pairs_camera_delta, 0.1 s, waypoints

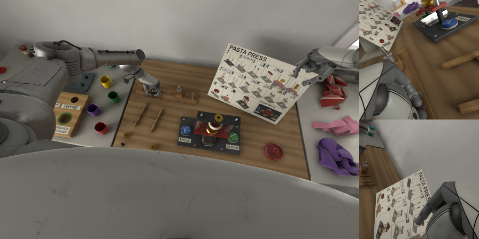R 435 -148 534, 0 40 92, -45 -82 35, 14, tips 15 30 134, 17 72 136, 7 47 80, -11 44 72. L -159 -148 909, -2 54 84, -99 -14 7, 0, tips 18 -39 122, 19 -63 123, 7 -47 79, -11 -44 70. Base. Head 9 66. Camera 1583, 0 -41 -91

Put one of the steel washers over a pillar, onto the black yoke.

R: position x=+0 y=+0 z=+0 rotation rx=+0.0 ry=-0.3 rz=-0.4 grip=+1 thumb thumb_x=+0 thumb_y=+0 thumb_z=+0 index index_x=+0 index_y=+0 index_z=+0 middle middle_x=+0 middle_y=+0 middle_z=+0 ring ring_x=+0 ring_y=+0 ring_z=+0 | L: position x=+0 y=+0 z=+0 rotation rx=-0.1 ry=+0.1 rz=+0.2 thumb thumb_x=+0 thumb_y=-4 thumb_z=-2 index index_x=+0 index_y=+4 index_z=-1 middle middle_x=+0 middle_y=+0 middle_z=-3 ring ring_x=+0 ring_y=+0 ring_z=-3 | base forward=+0 left=+0 turn_left=+0.0
